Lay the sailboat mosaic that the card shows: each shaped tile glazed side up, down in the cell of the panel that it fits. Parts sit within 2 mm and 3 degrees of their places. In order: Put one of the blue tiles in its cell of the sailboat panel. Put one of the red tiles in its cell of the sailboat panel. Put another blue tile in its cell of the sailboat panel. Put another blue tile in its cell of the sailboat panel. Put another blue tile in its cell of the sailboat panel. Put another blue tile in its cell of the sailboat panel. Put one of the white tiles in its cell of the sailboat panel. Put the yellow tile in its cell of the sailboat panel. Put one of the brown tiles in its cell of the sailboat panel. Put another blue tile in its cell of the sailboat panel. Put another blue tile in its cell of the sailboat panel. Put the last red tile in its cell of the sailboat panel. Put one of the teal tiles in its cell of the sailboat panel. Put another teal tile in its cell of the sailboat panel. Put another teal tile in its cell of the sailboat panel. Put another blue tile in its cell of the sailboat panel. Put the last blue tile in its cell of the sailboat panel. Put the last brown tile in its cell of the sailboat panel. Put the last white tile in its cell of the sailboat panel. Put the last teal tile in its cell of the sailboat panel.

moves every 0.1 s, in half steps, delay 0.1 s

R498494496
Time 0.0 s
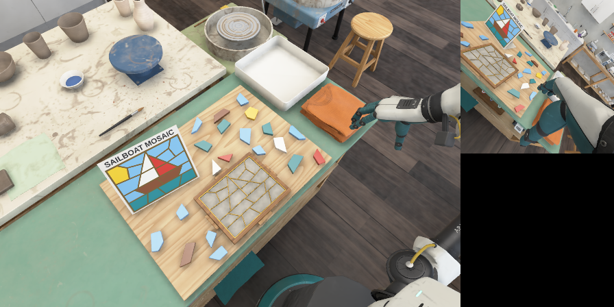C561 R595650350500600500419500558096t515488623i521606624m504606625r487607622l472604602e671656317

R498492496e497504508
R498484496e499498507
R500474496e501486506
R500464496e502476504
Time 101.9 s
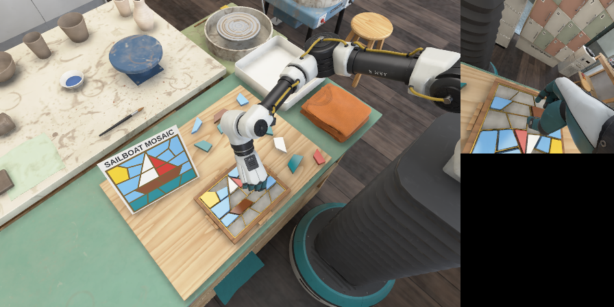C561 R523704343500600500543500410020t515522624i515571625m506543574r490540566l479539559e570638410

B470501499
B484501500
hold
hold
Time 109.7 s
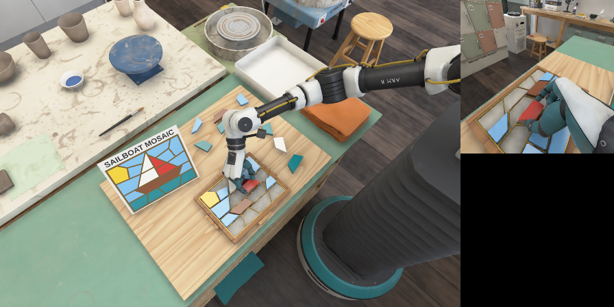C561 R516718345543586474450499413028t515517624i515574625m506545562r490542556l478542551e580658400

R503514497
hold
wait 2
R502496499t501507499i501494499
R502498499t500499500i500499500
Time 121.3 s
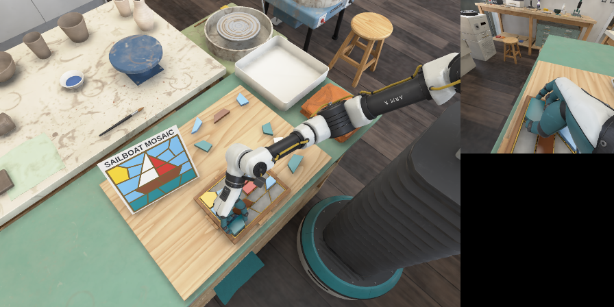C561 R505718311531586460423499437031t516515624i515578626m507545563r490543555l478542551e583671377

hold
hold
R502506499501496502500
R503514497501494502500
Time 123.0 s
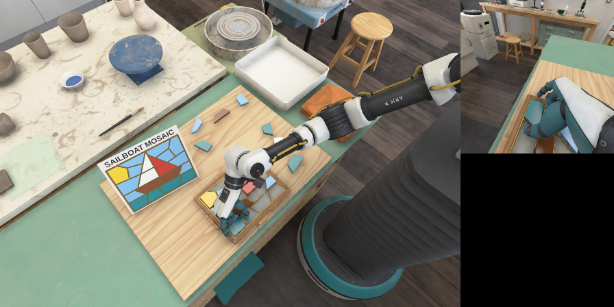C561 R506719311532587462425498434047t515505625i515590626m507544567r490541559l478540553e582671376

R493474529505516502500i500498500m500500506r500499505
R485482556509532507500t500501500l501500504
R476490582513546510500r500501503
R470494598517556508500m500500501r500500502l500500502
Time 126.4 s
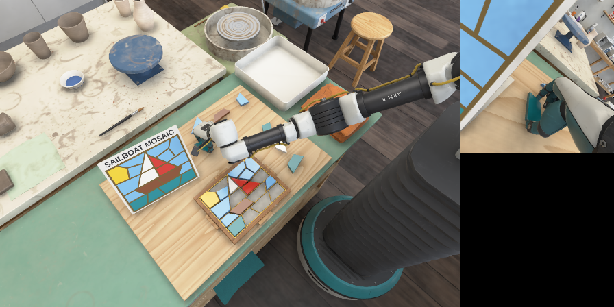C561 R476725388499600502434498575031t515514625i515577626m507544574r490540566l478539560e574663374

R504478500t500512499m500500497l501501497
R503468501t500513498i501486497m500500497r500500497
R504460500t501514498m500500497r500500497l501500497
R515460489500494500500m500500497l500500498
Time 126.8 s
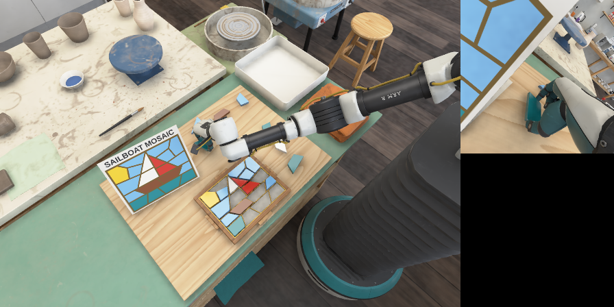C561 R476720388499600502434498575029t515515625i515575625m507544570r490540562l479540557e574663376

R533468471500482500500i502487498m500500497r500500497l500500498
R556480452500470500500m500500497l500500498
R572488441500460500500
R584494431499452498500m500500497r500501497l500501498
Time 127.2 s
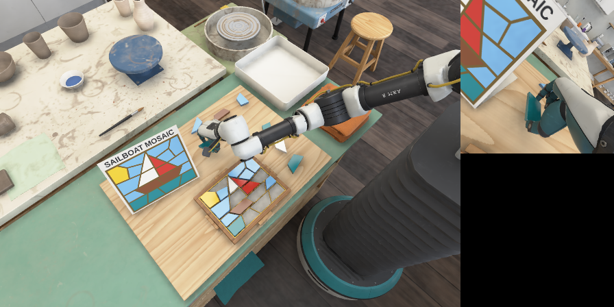C561 R484715381498600502424497564029t515515624i515575625m507544566r490540559l479540554e581667385

R593496423497446499500
R602496417497440499500
R610496416499434498500m500501499r500501499l500501499
R612496417499432498500
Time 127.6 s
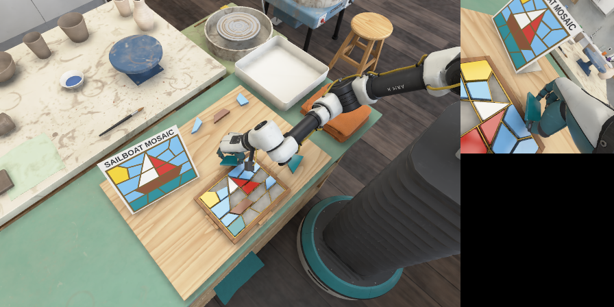C561 R504715365498600501404497529029t515515624i515575625m507544564r490541557l478541552e595670401

R614496421499432498500
R615498423499432498500r499501499
R603498432497440499500
R587500443497452499500
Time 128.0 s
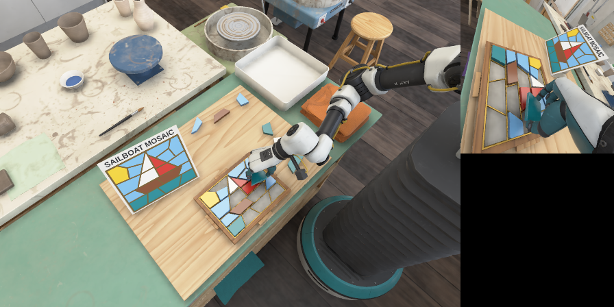C561 R527714350498600501402498481030t515515624i515575625m507545563r490542556l478541551e607670412

R564502457499464498500
R542506471499476498500
R522512484
R508514492499496498500
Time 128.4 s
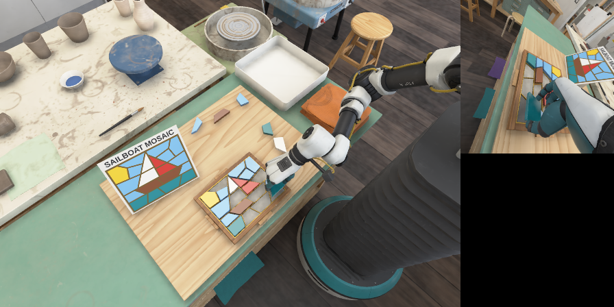C561 R540716342498600500409498459030t515515624i515575625m507545563r490542556l478541551e615672413

R500508496
hold
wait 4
R498498496
hold
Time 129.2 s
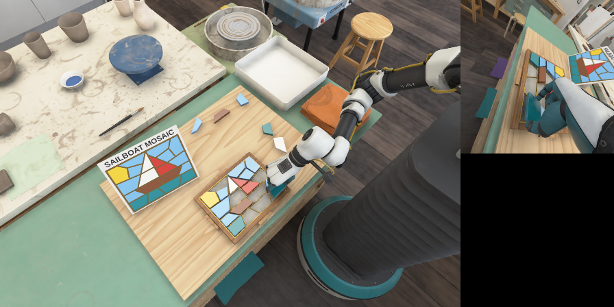C561 R540717342499600499409499458030t515515624i515575625m507545563r490542556l478541551e617674412

R500498496
hold
R501498497
hold
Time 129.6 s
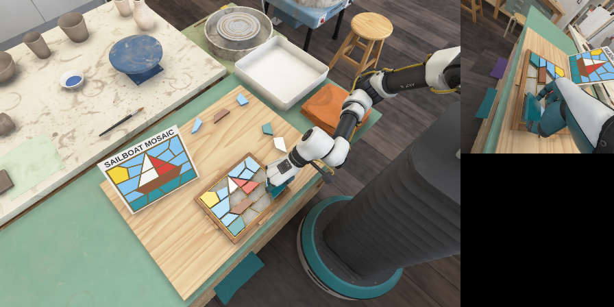C561 R540718342499600499409499458030t515515624i515575625m507545563r490542556l478541551e617674411

R501504497
R501512497
R500512496
hold
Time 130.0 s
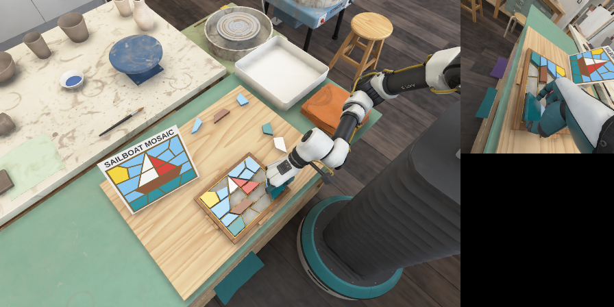C561 R540719342499600500409499458030t515515624i515575625m507545563r490542556l478541551e618675411

hold
hold
R502500499t501507499i500493499
Rt500501500i500499500
Rt500498500i500502500
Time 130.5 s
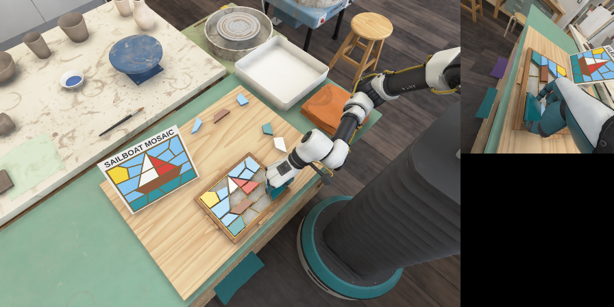C561 R540720342499600499409499458030t515515624i515575625m507545563r490542556l478541551e619676410

R501496497t500496500i501504500
R501490497t500496500i500504500
R499484498t500498500i500504500m500500502r500499501l500499501
R499478498m500499505r501497503l500499504
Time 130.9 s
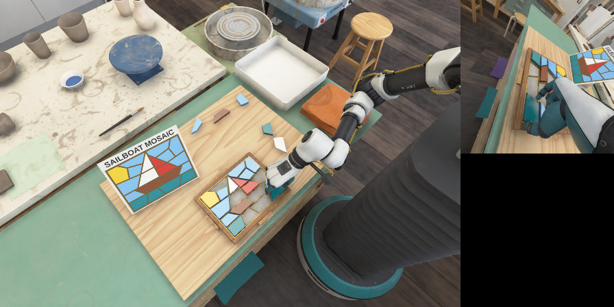C561 R540719342499600499409499458036t515511624i515580625m507545563r490542556l478541551e618675410

R503474501500504500500m500498507r500499506l500499503
R513478514500520500500t500501500m500499507r500499505l501498504
R527484532500540500500m500500506l501498503
R540492553501562502500r500500502l501499503
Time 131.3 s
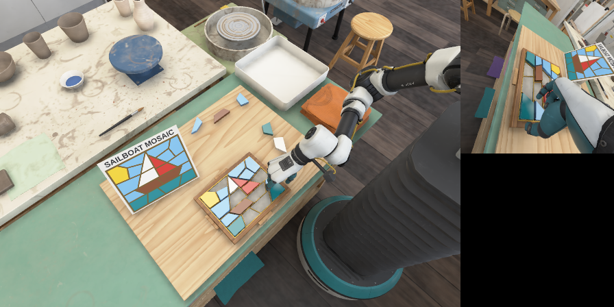C561 R541715344499600499405498468036t515511624i515581625m507543571r490540562l478539556e617673413

R550498566501576502500r500500502
R554502570500584500500m500500501r500500502l500500502
R552502571502586499500r500500502
R545502565502578499500r500500502
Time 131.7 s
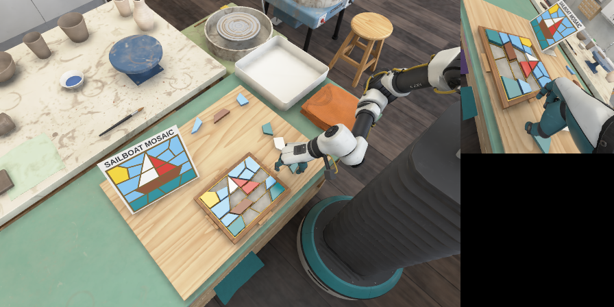C561 R552715358498600499403498522036t515512624i515581625m507544574r490540564l479539558e629675413

R538502553502564499500
R527502538502546499500
R519500524504532498500
R509500511502516499500l501500501
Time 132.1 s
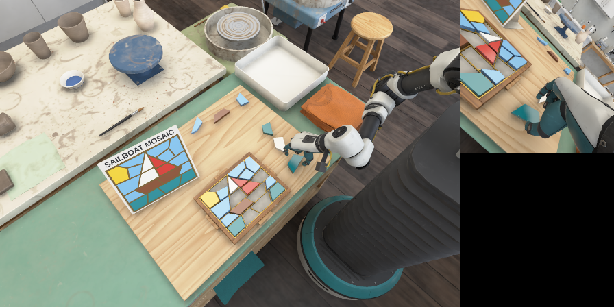C561 R559715369498600501420498560036t515512624i515581625m507544574r490540566l478539559e636677411

R503498501502506499500
R501498497
hold
hold
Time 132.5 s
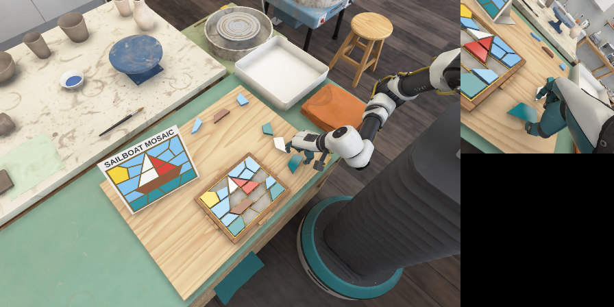C561 R560715370498600502423498564036t515512624i515581625m507544574r490540566l479539560e636678410

hold
R499518494t500505500i500495500
R499536492
R499538494i500495500
R498530496t500504500i500495500
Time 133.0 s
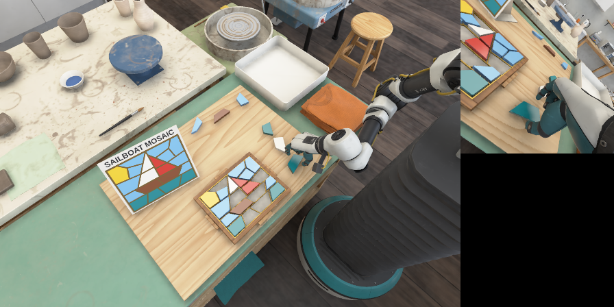C561 R560719370499600502423498564031t515515624i515578625m507544574r490540566l479539560e638679408

R499518498t500504500i500495500
R499508498t500504500i500495500
Rt500504500i500495500
Rt500504500i500495500
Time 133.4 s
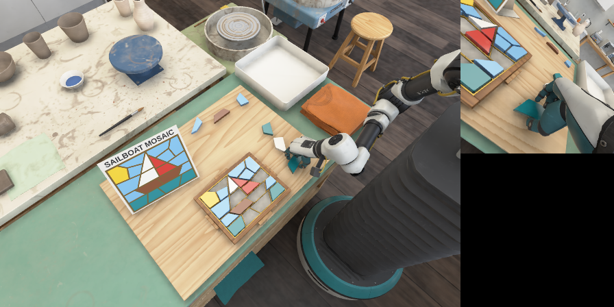C561 R559724370498600502423498564024t515519625i515572625m507544574r490540566l479539560e640680406

R500498496t500504500i500495500
Rt500501500i500499500
Rt500505499i500494499r500500499l500501499
R501496497t501511498i502488497m500500497r500500497l500500498
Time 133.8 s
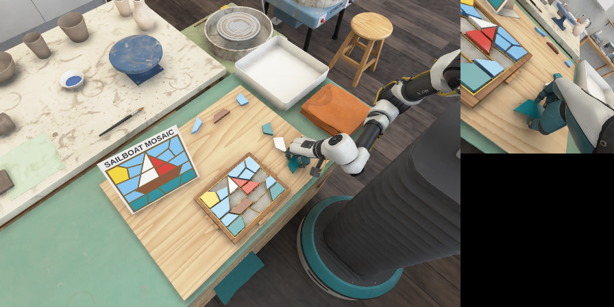C561 R559724370498600502423498564020t515521625i515570626m507544574r490540566l479539560e640680406

R501486497t501515497i502485496l501500497
R501476497m500500497r500500497l501500497
R498466496t501516496i501485496m500500497r500500497
R498460494500496500500m500500497r500500497l500500497
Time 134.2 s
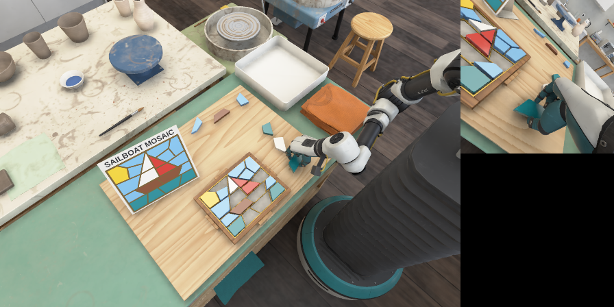C561 R559721370498600502423498564018t515523625i515568625m507544571r490540563l479539556e639680407

R490464476500478500500i502485496m500500497r500500497
R481476456500458500500m500500497r500500497l500500498
R467486434500436500500m500500497r500501497l500501498
R458494422500420500500
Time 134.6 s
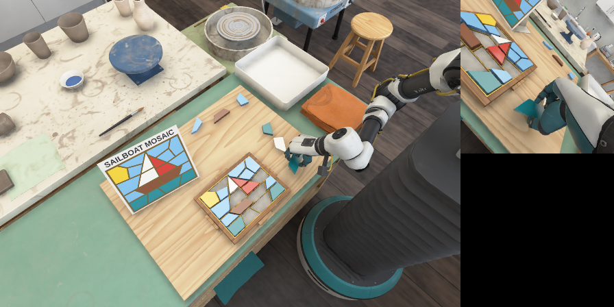C561 R556715364498600501411498546018t515523624i515568625m507544567r490540559l479539554e637679408

R453496420500412500500m500500497l500501498
R449496422498410501500
R450496428498410501500m500501498r500501499l500501499
R451496436498410501500
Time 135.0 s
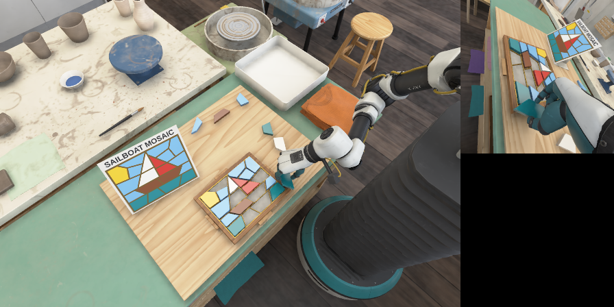C561 R546715348498600500401498485018t515523624i515568625m507544564r490541557l479540552e627677411

R454494444498410501500
R457494451498412501500r499501499l500501499
R463494459497420499500
R468496466499424498500
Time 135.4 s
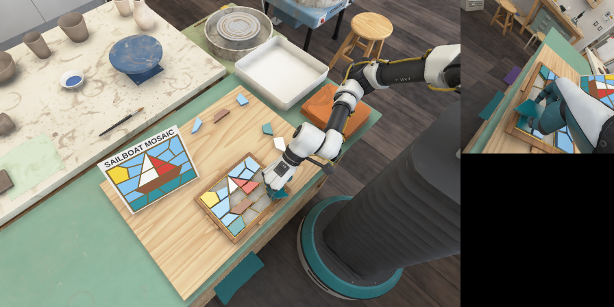C561 R537715337498600499430498428018t515523624i515568625m507545563r490542556l478541551e609667416

R474496474500428500500
R475496478498428501500
R478496483497428499500
R481496486499426498500
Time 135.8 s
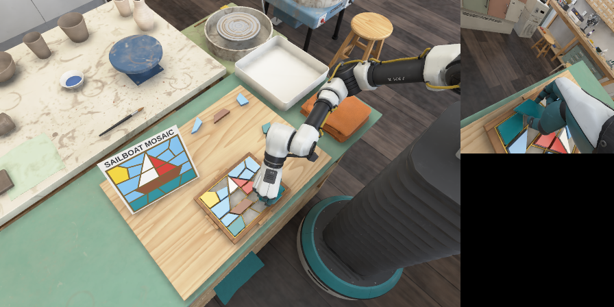C561 R531715332499600498476498403018t515523624i515568625m507545563r490542556l478542551e596663412

R485496489500420500500
R487496490500418500500
R493496494499424498500
R498498494499434498500
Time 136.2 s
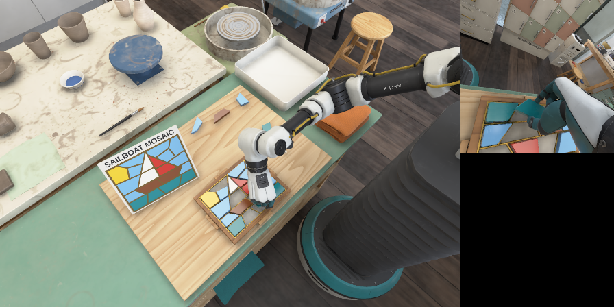C561 R528715330500600498532498405018t515523624i515568625m507545563r490542556l478542551e586666397

R501502497500452500500
R502504499500468500500
R503508501500484500500
R503512501
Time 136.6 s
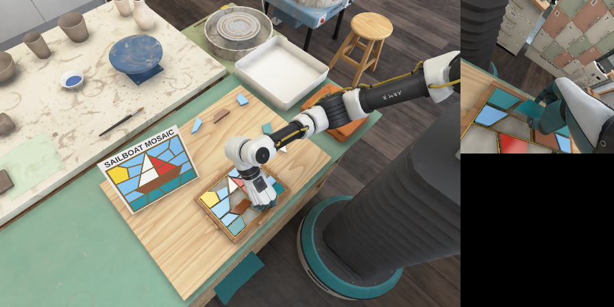C561 R527716330502600497560497420018t515523624i515568625m507545563r490542556l478542551e581668383

hold
R503500501503500501500
hold
hold
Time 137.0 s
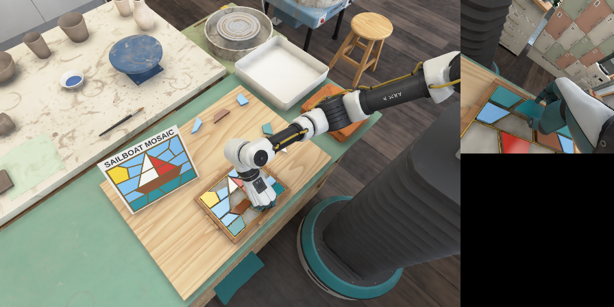C561 R528718330502600498561497421018t515523624i515568625m507545563r490542556l478542551e581668381

hold
hold
R504496500
hold
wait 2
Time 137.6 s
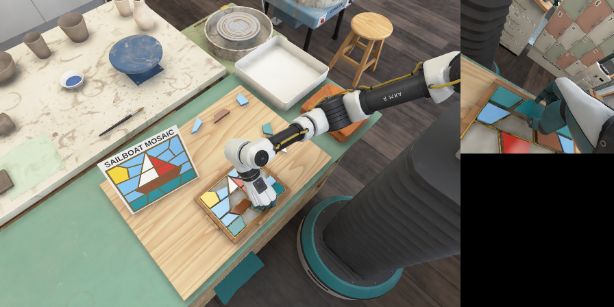C561 R528718330502600498561498421018t515523624i515568625m507545563r490542556l478542551e581668381

R504506500
R504514498500498500500
R504510498
hold
hold
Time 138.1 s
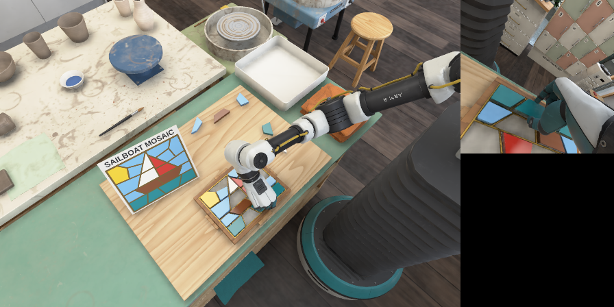C561 R528720330502600498562497421018t515523624i515568625m507545563r490542556l478542551e581669380

R502498499t500511498i502488497r500501500
R502500499t500504499i501496499
Rt500499500i500501500r500499500
R502494499t500497500i499503500r500499500
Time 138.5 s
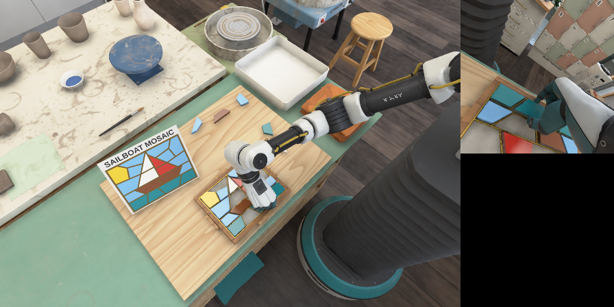C561 R528720330502600498562498421020t515522624i516569625m507545563r490543556l478542551e581669380

R502488499t500495500i499505500
R502482499t500495500i500507500m500499505r500499504l500499503
R504476500t500498500i500505500m500498507
R502472504500504500500m500498508r500499507l501498506
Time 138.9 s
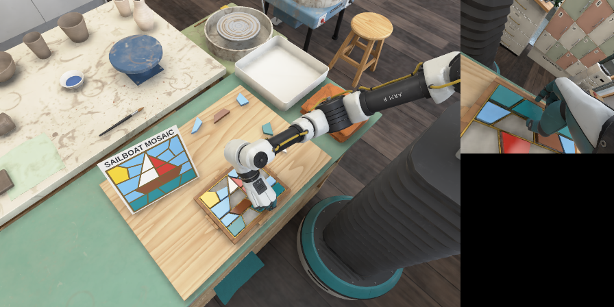C561 R528718330502600498562498421027t515517624i515575625m507544566r490541558l478541552e581669380

R488474518500520500500m499500506l501499503
R475480537503542497500m499501504r500500504l501498503
R460486559501564493500r500500502l501499503
R448492572501578493500i500499500r500500502
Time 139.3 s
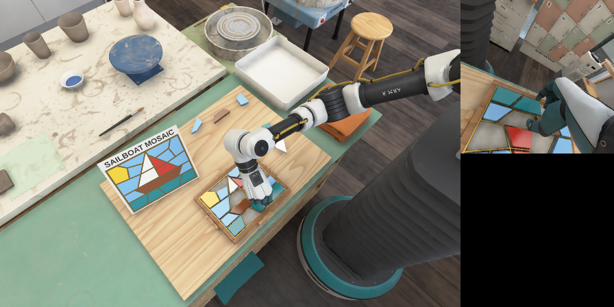C561 R524714335503600499544498410027t515518624i515576625m506543573r490540564l479539557e580666388

R440494578501582493500i500499500m500500501r500500502
R438496579501582491500l500500501
R437498581499582492500
R437498581498580494500
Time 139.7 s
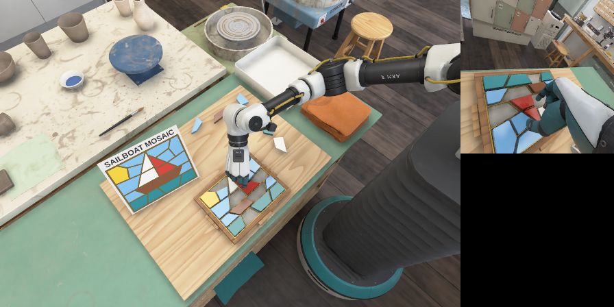C561 R511714352509600496486498401027t515518624i515576625m506543574r490540566l479539559e581655405

R437498581498580494500
R437498581495580493500
R438500583496578495500
R439502585496578495500
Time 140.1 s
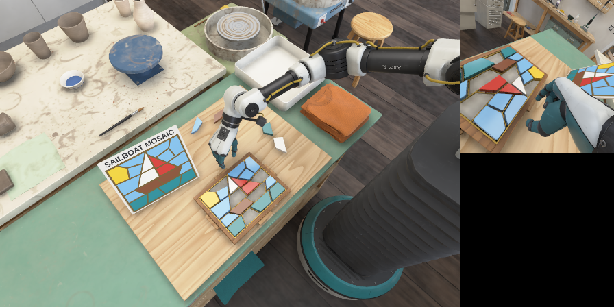C561 R497714369510599488434497425027t515518624i515576625m506543574r490540566l479539559e582646414

R442502583494576496500
R444500583493574499500
R447500584494576501500
R449502583496576500500
